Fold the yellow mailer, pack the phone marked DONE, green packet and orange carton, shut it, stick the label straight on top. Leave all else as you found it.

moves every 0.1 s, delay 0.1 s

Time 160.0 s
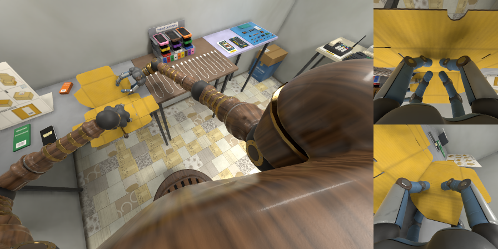C561 R385655412415527456449475583047t500467679i532500678m501533679r470501679e517619368 L395661357466576556468546417031t500526679i526501679m500475679r475500679e344614247 E474561

R500511492490502496500r485498502 L502508499
R500512490491502497500r485495502 L501507499
Rr485493502 L501506500t500504502i502501501
Rr485492502 Lt500506503i503502502
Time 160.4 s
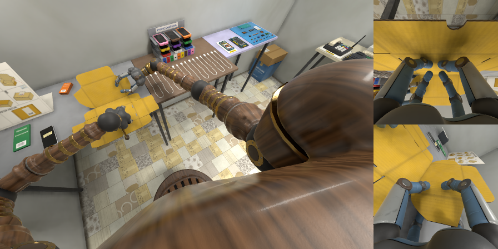C561 R385655412415529456450483585046t500467679i532500679m500533679r468507679e516619369 L395663356466576555468546417026t500520677i522498678m500475679r475500679e344615247 E474561

R501511495 Lt500507503i504503502
R501511495494501502500r484490502 Lt500509504
R500508497 Lt500510504i505504502
R499504499495501503500r483489502 Li506504503
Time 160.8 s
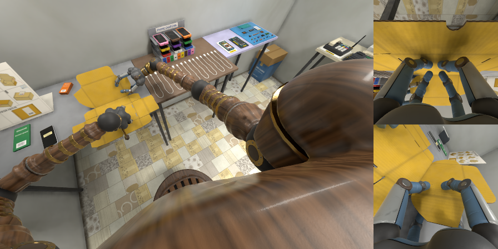C561 R384655412416531456449483584046t500467679i532500679m500533679r469507678e516618369 L395663356466576555468546417025t500520677i522498678m500475679r475500679e344615247 E474561

R498501500496501504500r484488502 L500506500t500511505i507504503
R498498501t500502500i499500500m500499500r492492501 Lt500512505i507504503
R500499501t500505500i495500500m500493500r507500500 L500507500t500513506i508505504
Rt500505500m500490500r513504500 Lt500514506
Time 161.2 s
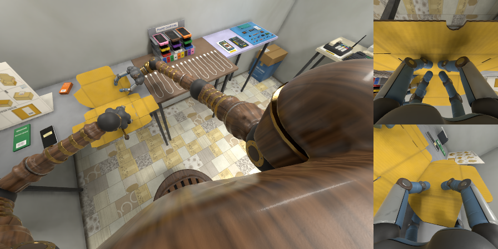C561 R383653412415529456450483585046t500467679i532500679m500533679r461496680e514617369 L395663356466576555468546417026t500520677i522498677m500475679r475500679e344615246 E474561

Rt500505500i495500500m500495500r514505499 Li509505504
R500499498499500502500t500505500i495500500m500495500r507503499 Lt500515507i510506504
Rt500505500i495500500r506501499 Lt500516507
Rt500504498i494500497m500493497r507500497 Lt500517507i511506504
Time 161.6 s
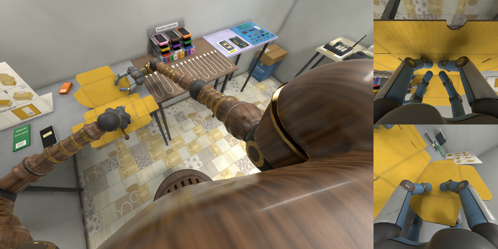C561 R383654412415527455450484585032t500474679i527500679m500525679r474500679e514617368 L396663356466576555468546417026t500521677i522499678m500475679r475500679e344615246 E474561

Rt500501500i499500500m500498500r501500500 Lt500518507
Rt500501500i499500500r501500500 Li512506504
Rt500500501 L500508500t500519508i512506505
Rm500501500 Lt500520508
L500509500i513506505
Lt500521508
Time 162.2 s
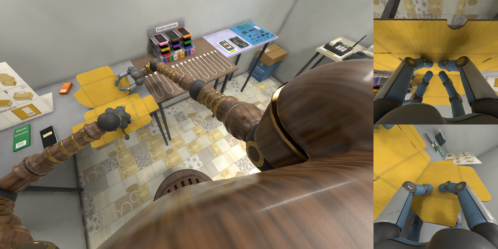C561 R383654412415526455450484585026t500477679i523500678m500522679r477500678e514618368 L396663356466576555468546417027t500522677i522500678m500475679r475500679e344615246 E474561

L500510500i514506505
Lt500522508
Li515506505
hold
Li516506506
Lt500522508
Rt500499500i502500500m500502500r498500500
R501497499497501498500 Li517506506
R501495499492502496500 L500511499t500522508
R502494496489503494500 Lt500523508i518505506
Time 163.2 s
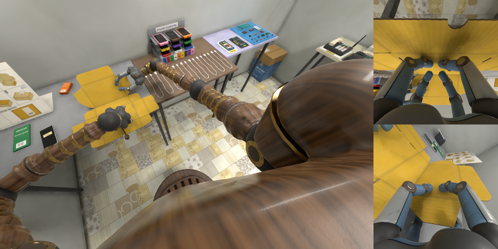C561 R383653412415526455451488586028t500476679i524500678m500524679r476500678e514617368 L396663356466576555468546417028t500522677i523500678m500475679r475500679e344615247 E474561

R504493493487504493500e512502503
R507491490490503495500 Li519506506
R510490486495502498500
R511491481501500501500 Li520506507
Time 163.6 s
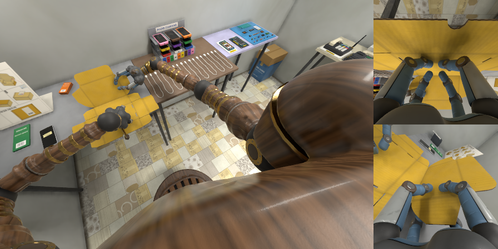C561 R385650409415527455455506589029t500476679i525500679m500524679r475502679e520619369 L396663356466576556468546417028t500522677i523500678m500475679r475500679e344615246 E474561

R513492478505498503500i499501500
R514496476508496505500r501495500 Li521505507
R514499476511495506500i498504500r501489501e521515493
R512501477513494506500i498505500r501484501 L499511500
